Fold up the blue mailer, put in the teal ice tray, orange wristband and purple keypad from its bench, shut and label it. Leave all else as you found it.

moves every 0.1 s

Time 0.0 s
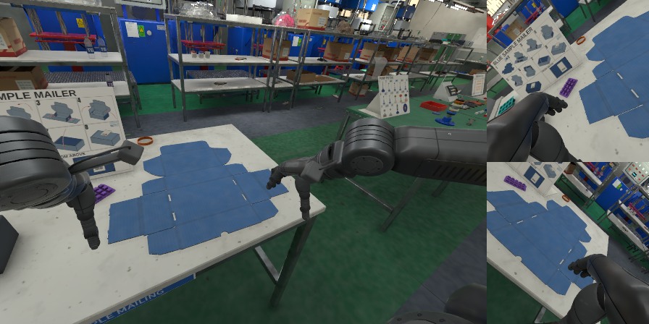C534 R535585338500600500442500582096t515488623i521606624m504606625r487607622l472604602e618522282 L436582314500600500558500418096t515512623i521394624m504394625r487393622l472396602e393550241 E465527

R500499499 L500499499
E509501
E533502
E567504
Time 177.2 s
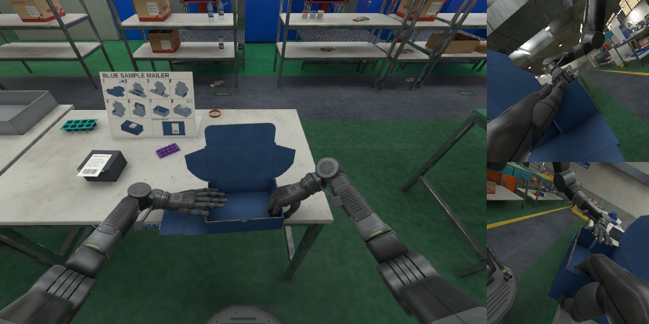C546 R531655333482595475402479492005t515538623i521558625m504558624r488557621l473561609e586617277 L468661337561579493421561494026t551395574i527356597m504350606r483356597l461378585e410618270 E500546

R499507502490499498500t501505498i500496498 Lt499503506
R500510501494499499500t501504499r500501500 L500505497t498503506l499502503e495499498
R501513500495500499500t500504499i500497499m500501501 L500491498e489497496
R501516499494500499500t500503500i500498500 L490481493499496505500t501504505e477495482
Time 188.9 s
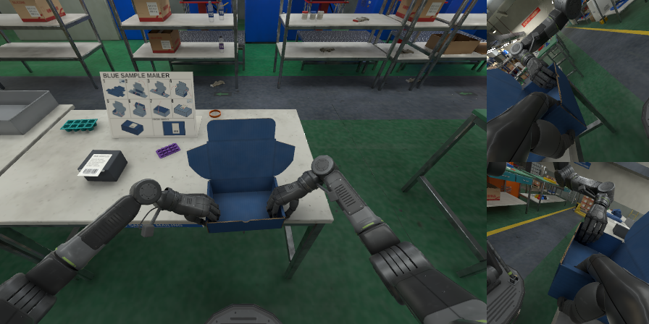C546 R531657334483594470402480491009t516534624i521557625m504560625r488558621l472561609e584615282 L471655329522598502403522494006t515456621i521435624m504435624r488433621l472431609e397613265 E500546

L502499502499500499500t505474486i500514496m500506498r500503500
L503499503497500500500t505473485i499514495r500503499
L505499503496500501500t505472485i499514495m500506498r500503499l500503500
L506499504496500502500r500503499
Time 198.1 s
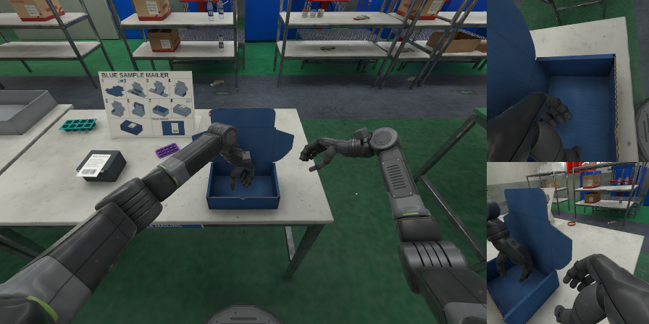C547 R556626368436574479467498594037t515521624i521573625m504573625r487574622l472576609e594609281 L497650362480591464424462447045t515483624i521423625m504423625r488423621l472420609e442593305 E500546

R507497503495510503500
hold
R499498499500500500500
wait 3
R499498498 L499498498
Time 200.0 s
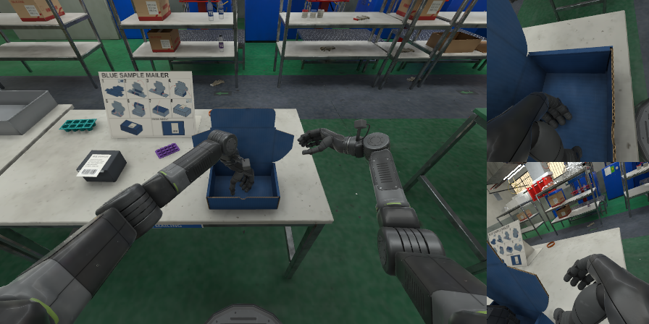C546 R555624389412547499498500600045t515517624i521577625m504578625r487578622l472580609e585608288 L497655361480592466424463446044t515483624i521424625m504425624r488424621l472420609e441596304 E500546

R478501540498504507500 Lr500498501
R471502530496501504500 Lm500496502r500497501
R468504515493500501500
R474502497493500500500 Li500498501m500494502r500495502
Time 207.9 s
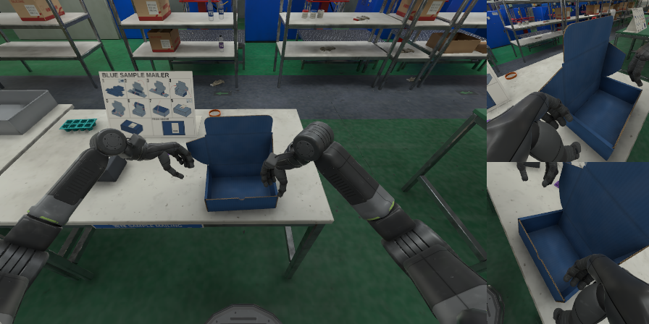C546 R522628343506596474446525580045t515517624i521577625m504577626r488578622l473579610e589606288 L452624359552583478458502409036t515478624i521427625m504427626r488426622l472424609e393601276 E500546

R452504508500489488500 L472502509495486490500
R458512522496490489500 L472502508495486489500
R468524531492492488500 L474502508495487490500
R475535529490496490500 L485500504497492494500
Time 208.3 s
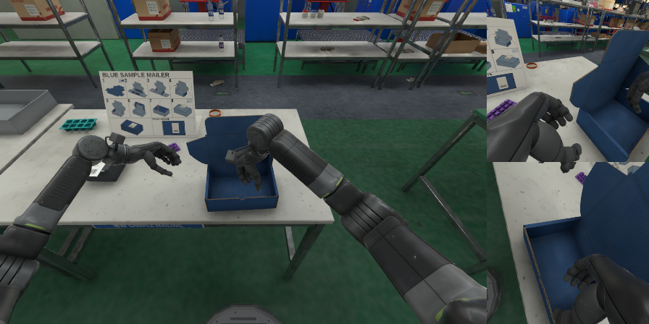C546 R507635353526591468442541570045t515517624i521577625m504577626r488578622l473579609e569600301 L442625363567573484476500403038t515480624i521426626m504426626r488426622l472424609e391602271 E500546

R478541522490501491500 L496499501
R484540514492503493500
R488534509495502495500e466486507 L502498498500500500500
R494525505497501498500e480488505
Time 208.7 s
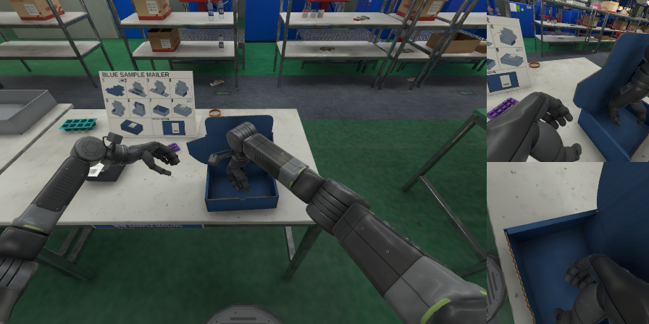C547 R500650358534584458448555566045t515517624i521577625m504577626r488578622l473579609e550593305 L441625363568572484478500403038t515480624i521426626m504426626r488426622l472424609e391602270 E500546

R499517502e491494502
R501514500e497499500
R501512499e498500499
R501508498
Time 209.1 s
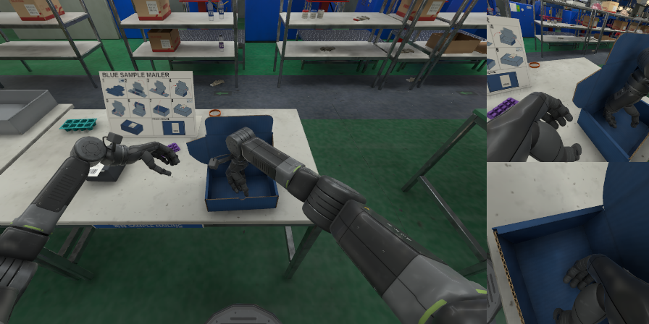C546 R499655359534584458448554566041t515517624i521573625m504573624r488578622l473579609e548592306 L441625363568572484477500403038t515480624i521426626m504426626r488426622l472424609e391602271 E500546

R502507497i500505501m500504501
Rm500505501 L501500500
Ri500508501m501507501
Ri500509501m501508501
Ri500510501m501509502
Ri500511501m500509502 L502499500
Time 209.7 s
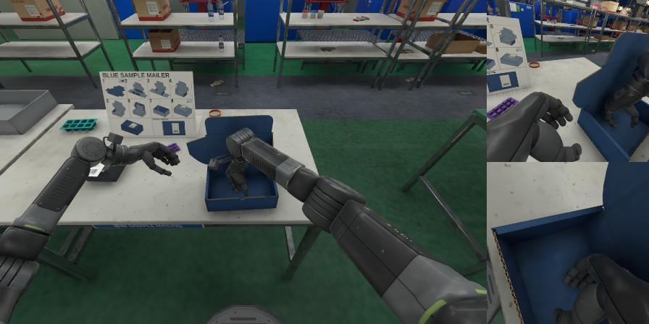C546 R499655360533585458448553566041t515516624i521572624m504573624r488578622l473579609e547592306 L441625363568572484477500403038t515480624i521426626m504426626r488426622l472424609e391602271 E500546

Ri499512501m500510502
R503506497i499513501m500511502 L502499500
Ri500514502
Ri500515502m500512503
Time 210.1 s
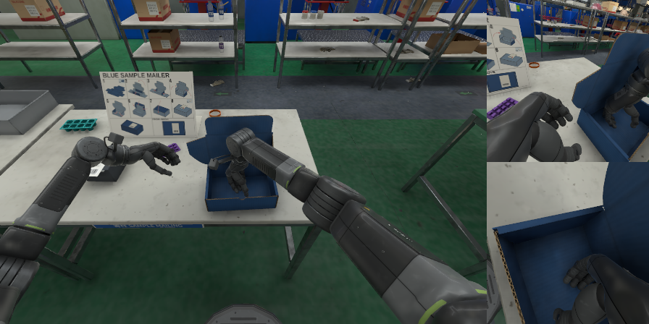C546 R499655360533585458448553566042t515516624i521573625m504575624r488578622l473579609e547592307 L442625363568572484477500403038t515480624i521426626m504426626r488426622l472424609e391602272 E500546

Ri500515501m500512503
Ri500516501m500512503 L501499507500498498500t500502501i500499500m500499500r500499500l500498500
Ri500517500 L500499520499493492500
Ri500517500m500512502 L500499530498488487500t500502500i500498500m500498500r500498500l500497500
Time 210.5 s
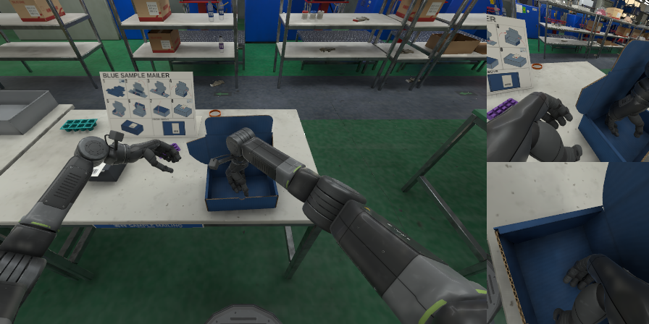C546 R499655360533585458448553566043t515516624i521574625m504576625r488578622l473579609e548592307 L442625369574566488484501401041t515481625i521426626m504426626r488425622l472423609e393603274 E500546

Ri500518500m500512502 L500500534498486485500i500498500
Ri500518500m500513502 L502500535499487485500t500502500i500497500m500497500r500498500l500498500
Ri500519500 L505500538499488486500t500502500i500498500r500498500
L512500541499490488500
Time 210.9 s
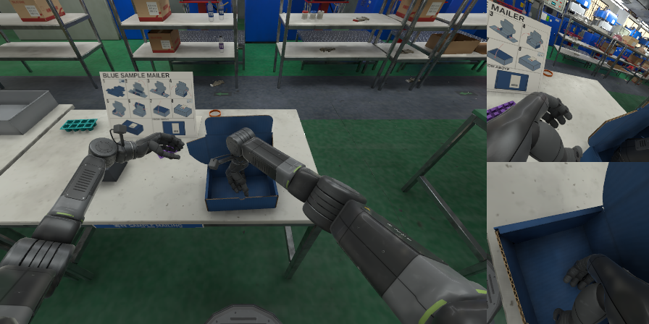C546 R499655360533585458448553566044t515516624i521575625m504576625r488578622l473579609e548592307 L443624385587549502502500400045t515483625i521423626m504423626r487423622l472420609e402606281 E500546

Ri500519500m500513502 L522500541500494491500
Ri500520500 L530500532501498495500
Rm499514502 L534501517e518498514
R502508498499501499500i500521500 L528501498501500500500e503508495
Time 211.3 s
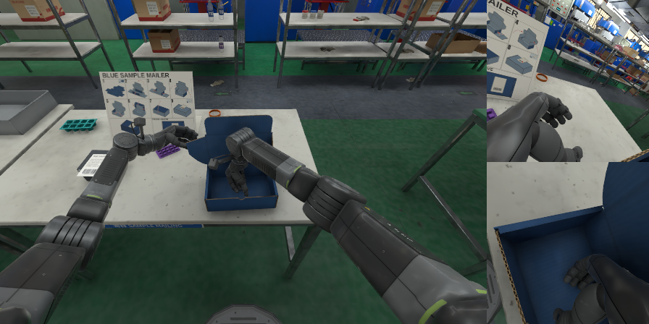C546 R499655360533585458447553566043t515516624i521575625m504576625r488578622l473579609e547592307 L454624395590543504505500400046t515484625i521423626m504422626r487422622l472420609e414604291 E500546

L516500480502499500500e490517477
Ri501522499 L508500469504499500500
Ri501522499m499515502 L508500466507500500500
Ri501523499 L514501469507501500500t500499500i500501500m500502500r500501500l500501500
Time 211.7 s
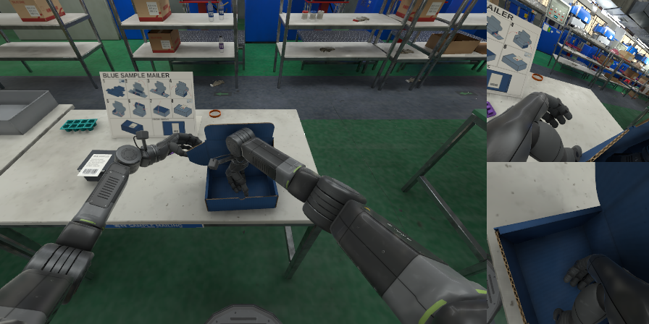C546 R499655360533585458448553567044t515516624i521576625m504577625r488578622l473579609e548592307 L460624383590542508506508400043t514481624i521423626m504422626r487422622l472420609e409611280 E500546

L522501475
L526501482501500500500t501500500r500504500l500504500
Ri501523500 L527501490t503497500i500504499m500502499
L525501496t504489498i500508499m500504499r500505500l500505500
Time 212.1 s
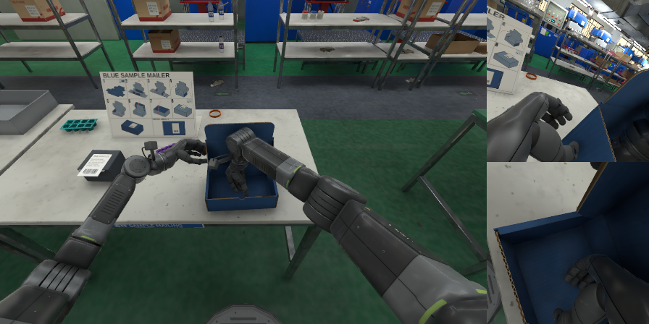C546 R499654360533585458448553567045t515516624i521577625m504578625r488578622l473579609e548592307 L469625376590543510506511401034t513474623i521426625m504425625r487426622l472424609e408616273 E500546

L521500501t504478494i499514497m501508498
Rm500513502 L516500505t504478493i499513497m501508498r500505500l500504500
Ri501522499 L512500506t505471487i500518495m500509497
Rm500512502 L510500506t504479490i500516495m500507498
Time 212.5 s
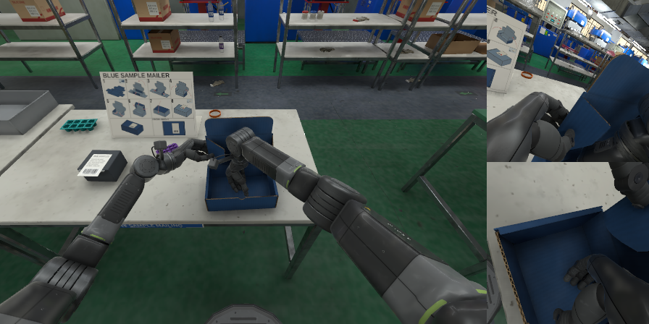C546 R499654360533585458448553567046t515516624i521577626m504579625r488578622l473579609e548592307 L474625377590542510506510401004t516454618i521436623m504435623r488431622l472429609e411616274 E500546

L508500505t503482492i500518495m500509498r500504500l500505500
Rm500512502 L507499505t501487494i499517495m500508498r500506500l500506500
Rm500511502 L508499504t502486494m500507499l501506500
L509500503500501500500t502483492i500517494m500507498r500505500l501505500
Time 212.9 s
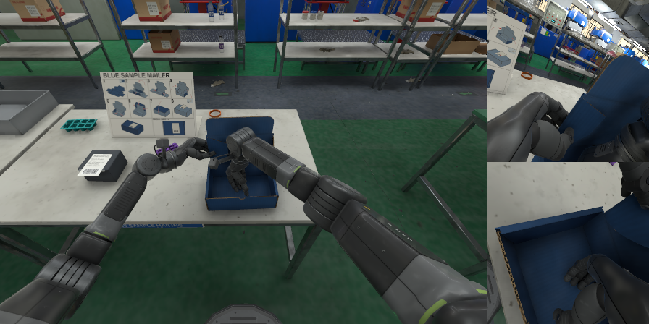C546 R499654360533585459448553567046t515516624i521577626m504579626r488578622l473579609e548592307 L475624379590542510506510401000t515454618i519439623m504438623r488437622l472435609e412616276 E500546

Ri502523498 L509500502t503482491m501507498
Rm500510502 L509500501t503481491i500518494m501508498r500503500l500503500
L508500501m501509497r501507498
Ri502520499m500509501 L508500500
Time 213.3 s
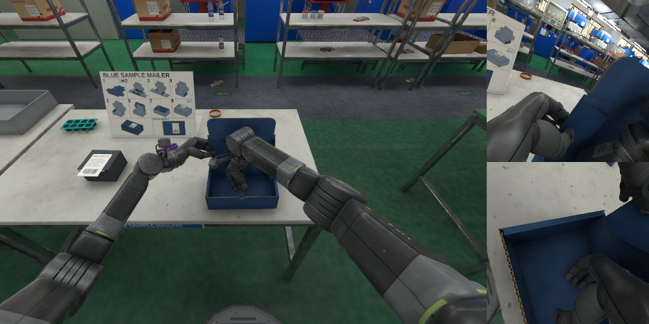C546 R499654360533585459448552567048t515516624i521580625m504580626r488578622l473579609e548591307 L476624379590542510506511401000t515454619i520440624m505439624r487438622l473438609e413616276 E500546

Rm500508501 L508500498t503479489i500519492m500510496r501507497l500502500
Ri502518500
Ri502517500m501506501
Ri502517500
Ri502516500m501505501
hold
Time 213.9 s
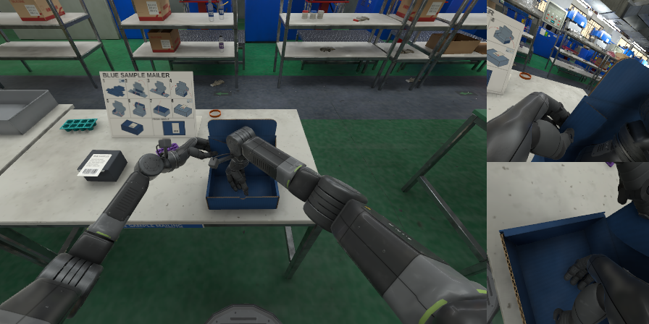C546 R499654360532585459448552568048t515516624i521579625m504580626r488578622l473579609e548591307 L476624379590542510506511401000t515454620i521440624m504439624r488439622l473440609e413616275 E500546

Ri501516500m500504501
Ri501515500 L505500499
Rm500504500 L504500499
Rm500503500 L503500499t501482492i499516494
Ri501515501 L502500499t501485494i499515495m500508497r500506498
Ri501514501m500502500 L501500499t500492496i500508497m500505498r500503499
L500501499t500499499i501501499m500500499r500501500
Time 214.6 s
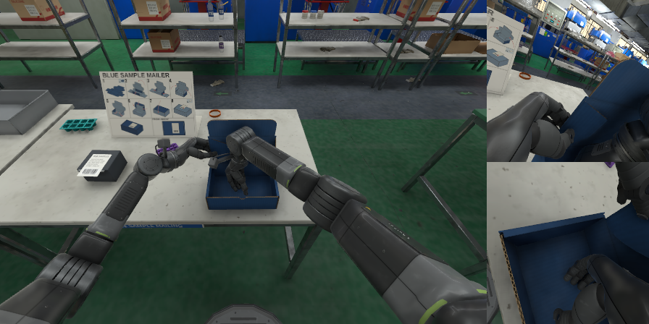C546 R499654361532586459448552568048t515516624i521578626m504580626r488578622l473579609e548591307 L476624379590542510506511401001t515455620i521440624m504439624r488438622l473440609e413616275 E500546

Rm500501500 L498501499t500499499i500500499m500500499r501500500
Ri501514500m500500501 L496501499t500500499i500499500m500499500r500499500l500499500
Rm500499500 L494500498l500498500
L493500498t500500499i500500499m500499500r500499499l500497500
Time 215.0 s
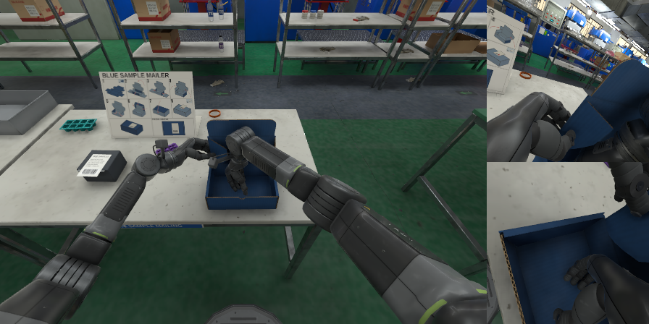C546 R498654361532586459447552568047t515516624i521578626m504580626r488578622l473579609e547591307 L474625378590542509505511401007t515458621i521436625m504436625r488435623l472439609e412616275 E500546

Rm500498500 L491500498t500505500i500496499m500496499r500495499l500493500
Ri502513500m500498500 L489500498t500514502i500493500m500494499r500494499l500491500
L485499498t500516503i500492501m500494500l500491500
L478499498t500514503i500491501m500494501r500496500l500493500
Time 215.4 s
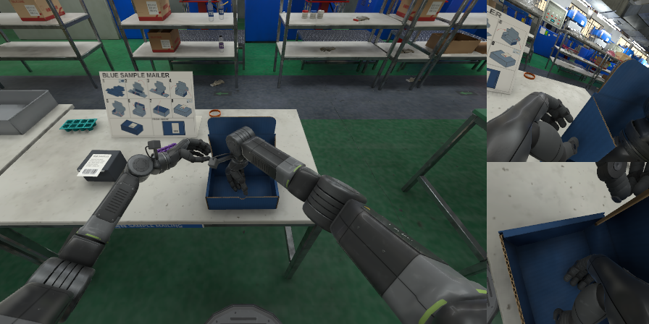C546 R498654361532586459448552568046t515516624i521578626m504578626r488578622l473579609e548591307 L468625377590542509505510401028t515472623i521428625m504429624r488429622l472429609e410616273 E500546

R505510493 L473499498t500508502m500497501r500497500l500495500
L470499498i500499500m500500501
L475498499i500503500m500501500
Ri501512500 L488499499t500501500
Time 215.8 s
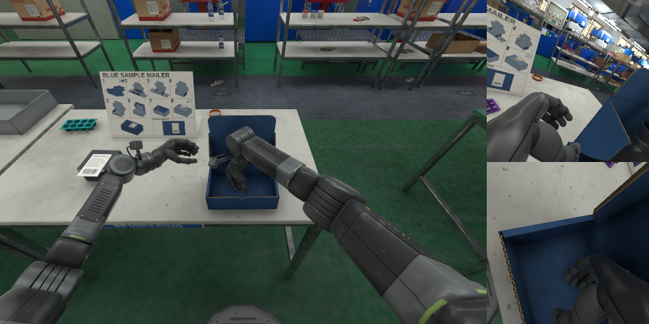C546 R499654361532585459448552568046t515516624i521578626m504578626r488578622l473579609e548591307 L457625377590542509505510401036t515478624i521426625m504428625r488427622l472425609e406615271 E500546

L498499500
hold
Ri502512500
R506506494497501498500 L501499495499502503500t500505500i500495500m500495500r500495500l500495500
R507497496497504498500i502511500e505495503 L500498486498506509500
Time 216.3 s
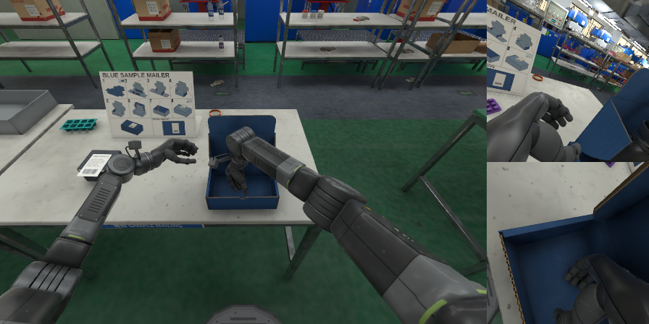C546 R499654360532585459448552568047t515516624i521579625m504578626r488578622l473579609e548591307 L457625376590543508504510401038t515479624i521426625m504427625r488426622l472424609e405614271 E500546

R510485494499504499500e519494505 L499497480498509514500
R515471490503501502500i500506500 L500496478498510515500
R518461485507499505500i499494500 L501495478497510515500m500499500e480482501
R520458481509498507500i498490500 L501496477497510516500
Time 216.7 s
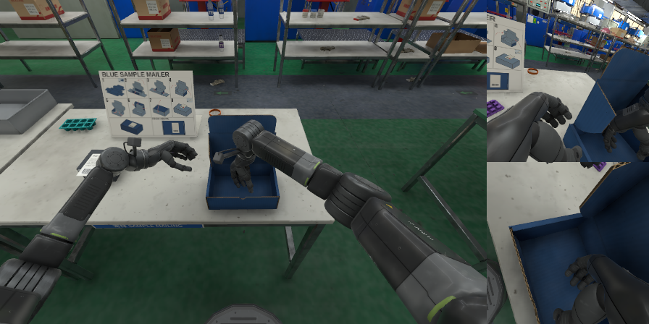C547 R504644356529588462448548571051t515516624i522587625m504578626r488578622l473579609e563591307 L456624367579561495489505401045t515483624i521423625m504423625r488422622l472420609e397608270 E500546

R520458478510500507500i499491500 L500496477497510517500
R517464473510505507500i499495500 L500498476497510516500
R515472469510510507500 L500497477497511516500t500504500i500497500m500497500r500497500l500496500
R514481468509512506500i500499500 L500498476496511517500t500509500i500491500m500491500r500491500l500491500
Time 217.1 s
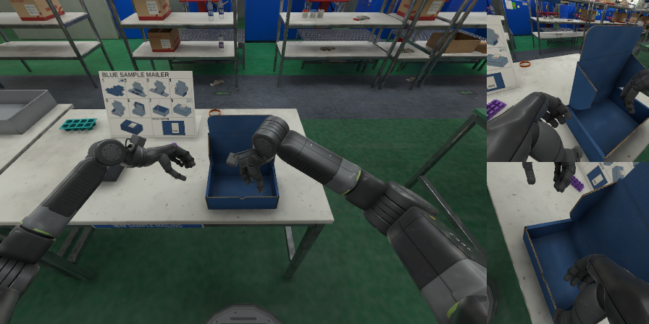C546 R510629347517595475449530580046t515516624i521578625m504578626r488578622l473579609e581593302 L455624357561577481474497403047t515484624i521422625m504422625r488421622l472419609e390601271 E500546

R516486470507514505500 L502497475497510517500t500514500i500486500m500486500r500486500l501490499
R521490473506515504500 L509496471500505517500t500517500i500484500m500483500r500484500l501490497
R526493477506516503500 L516495466503501518500t500518500i500486501m500483500r500484500l500487495
R531495479505516502500 L519494462504500519500t501514499i500487499m500487500l499488495
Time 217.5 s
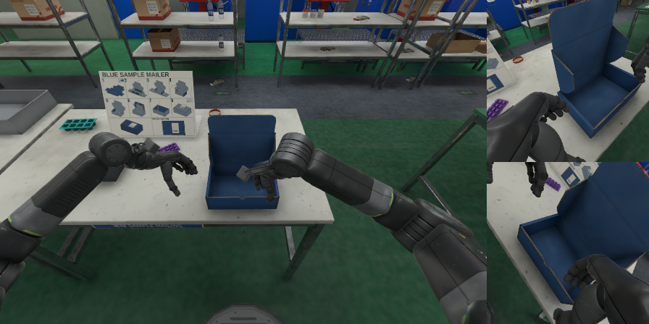C546 R518625336507598483466518592046t515516624i521578625m504578626r488578622l473579609e594597293 L457624345537590477469488406086t515504625i521402626m504402625r488402622l473405607e387596271 E500546

R536497481504515502500e531499478 L519494462504500518500r500492499
R544497483502511501500 L520495463504500518500l500496498
R551497484499506500500 L520496463504500518500t500501500
R555496483498504499500 L519496463504500518500r500499500
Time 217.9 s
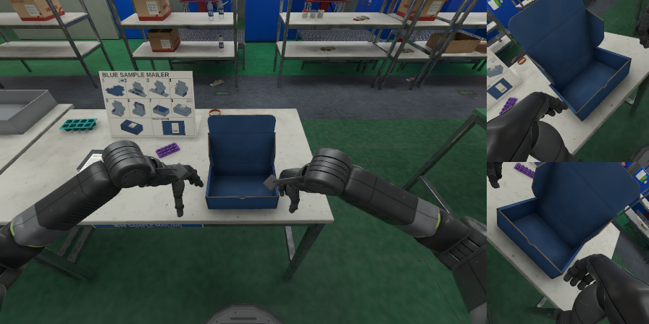C546 R535624329502599486482514597046t515516624i521578625m504578626r488578622l473579609e609595282 L464622330512598483473487405096t515511623i521398625m504395625r488395621l472397603e388596274 E500546

R556496483499504499500 L517496466504500517500
R555496483499504500500 L510497480503500510500
R555496483498504500500 L504498493
R554495483498504500500 L499500499499500501500
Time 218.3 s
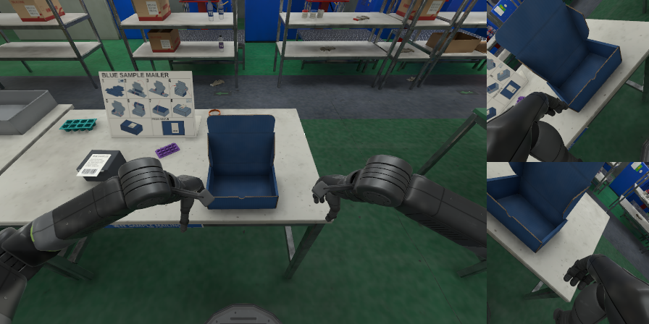C546 R558622322502599484488516598046t515516624i521578625m504578626r488578622l473579609e627584264 L467621321497599487475487404096t515511623i521398625m504395625r488394621l472396603e392598279 E500546

R549496484499504499500 L499500500
R529497490
R510498497
R500499501
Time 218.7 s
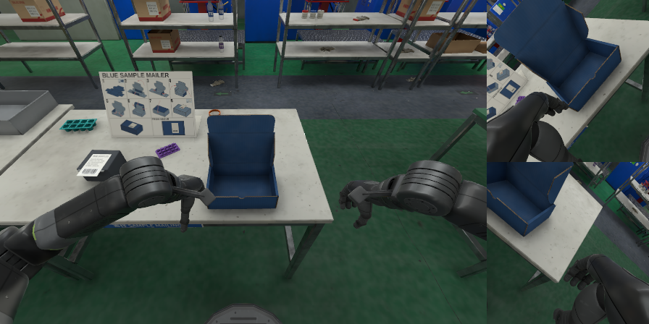C546 R572621318502599483491517598046t515516624i521578625m504578626r488578622l473579609e635572252 L468621321496599487475486404096t515511623i521398625m504395625r488394621l472396603e393598280 E500546

hold
hold
hold
L498500499
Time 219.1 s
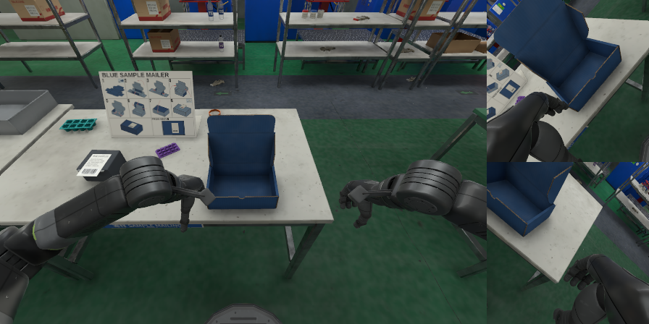C546 R572621318502599483491517598046t515516624i521578625m504578626r488578622l473579609e635572251 L468621321496599486475486404096t515511623i521398625m504395625r488394621l472396603e393598280 E500546

hold
hold
hold
B500502499
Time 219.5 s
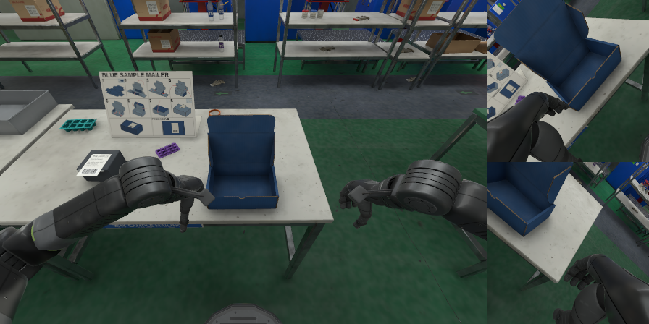C546 R572621318502599483491517598046t515516624i521578625m504578626r488578622l473579609e635572252 L467621321496599486475486404096t515511623i521398625m504395625r488394621l472396603e393598280 E500546

B502507496
B503515491
B505524487
B507532483
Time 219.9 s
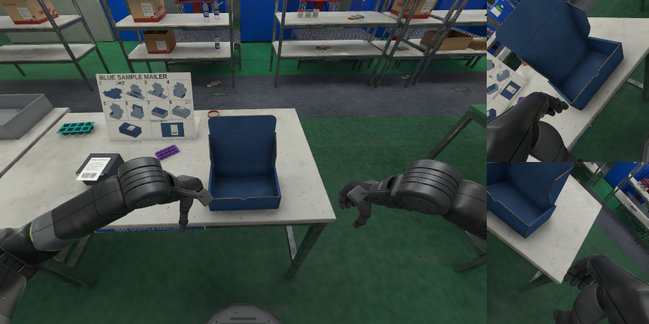C546 R571621318502599483491517598046t515516624i521578625m504578626r488578622l473579609e634572253 L466621321496599487475486404096t515511623i521398625m504395625r488394621l472396603e392597278 E500546

B509538479
B510544476
B512550472
B513555469
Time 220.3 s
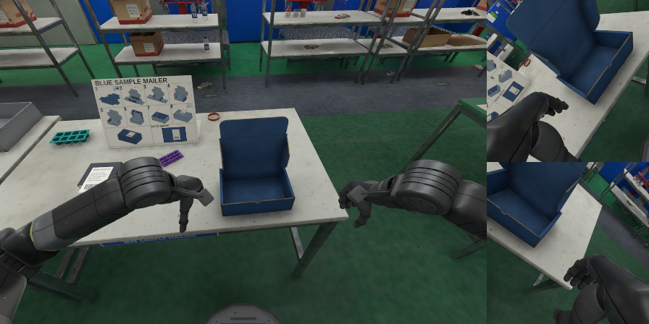C546 R572621318502599483491517598046t515516624i521578625m504578626r488578622l473579609e637572253 L467621321496599487475486404096t515511623i521398625m504395625r488394621l472396603e394597278 E500546

B515559466
B516563464
B516565463
B516569462
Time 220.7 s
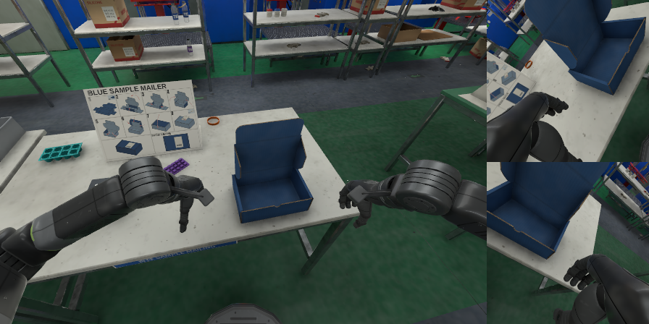C546 R572621318502599483491517598046t515516624i521578625m504578626r488578622l473579609e638572253 L467621321496599486475486404096t515511623i521398625m504395625r488394621l472396603e395597277 E500546

B517570461
B517570461
B517569461
B517568462
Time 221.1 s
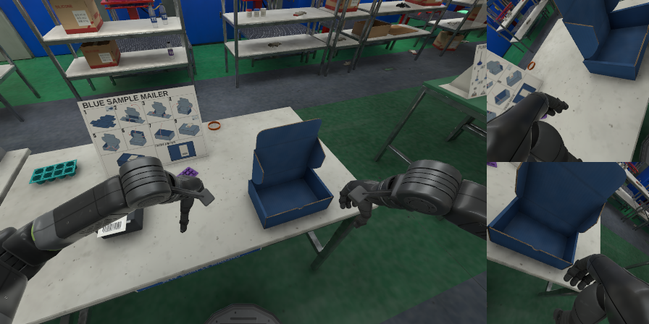C546 R572621318502599483491517598046t515516624i521578625m504578626r488578622l473579609e638572253 L467621321496599487475486404096t515511623i521398625m504395625r488394621l472396603e396598278 E500546

B517565463
B516564464
B514559466
B513555469
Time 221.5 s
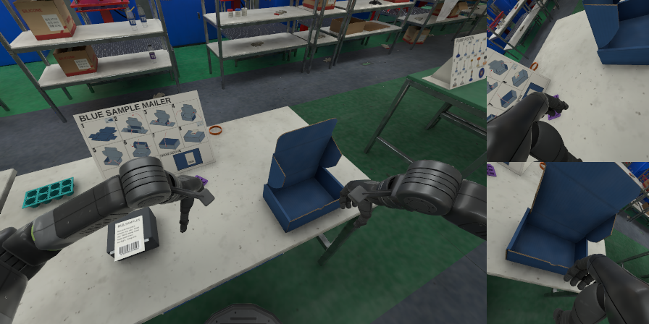C546 R572621318502599483491517598046t515516624i521578625m504578626r488578622l473579609e635572251 L467621321496599486475486404096t515511623i521398625m504395625r488394621l472396603e393598279 E500546

B512549473
B510544476
B508536480
L502499500 B507530483
